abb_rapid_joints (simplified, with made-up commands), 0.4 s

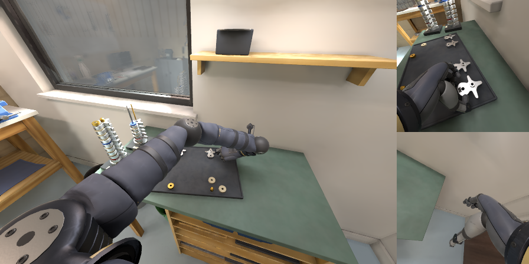R joints -13 121 20 111 99 -52 36, 515 -359 279, 0 0 -100, 100 0 0, 96, tips 15 -12 123, 21 106 124, 4 106 125, -13 107 122, -28 104 102. L joints 87 7 -113 60 -110 102 -1, 642 172 31, 41 19 -89, 43 -90 0, 31, tips 15 -15 108, 16 -79 108, 6 -43 74, -10 -40 66, -22 -39 60. Torso joints 652. Base. Head 30 36. Camera 125 44 559, 70 41 -59, 51 -86 0
T_ROB_R: MoveAbsJ [-13.4,121.2,19.9,110.6,98.8,-51.6,36.4], v10, fine, tool0;
T_ROB_R: g_MoveTo 96.0;
T_ROB_R: Set_thumb [14.9,-12.0,123.1];
T_ROB_R: Set_index [21.1,105.6,124.2];
T_ROB_R: Set_middle [3.9,106.3,125.3];
T_ROB_R: Set_ring [-12.5,106.7,121.6];
T_ROB_R: Set_little [-28.2,104.4,102.2];
T_ROB_L: MoveAbsJ [87.2,7.0,-113.2,59.5,-110.0,101.8,-1.4], v10, fine, tool0;
T_ROB_L: g_MoveTo 31.1;
T_ROB_L: Set_thumb [15.3,-14.8,107.6];
T_ROB_L: Set_index [15.8,-78.7,108.3];
T_ROB_L: Set_middle [6.2,-43.1,74.4];
T_ROB_L: Set_ring [-9.9,-39.9,66.0];
T_ROB_L: Set_little [-21.6,-39.2,59.5];
Set_torso [652.3];
Set_base [0.0,0.0,0.0];
Set_head [30.4,36.3];

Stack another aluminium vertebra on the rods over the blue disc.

T_ROB_L: MoveAbsJ [84.8,6.1,-114.1,57.2,-111.1,99.8,-1.2], v60, fine, tool0;
T_ROB_L: Set_thumb [15.3,-14.7,107.7];
T_ROB_L: Set_index [15.3,-78.7,108.4];
T_ROB_L: Set_middle [6.2,-43.1,73.7];
T_ROB_L: Set_little [-20.6,-39.4,58.7];
Set_head [30.3,36.3];
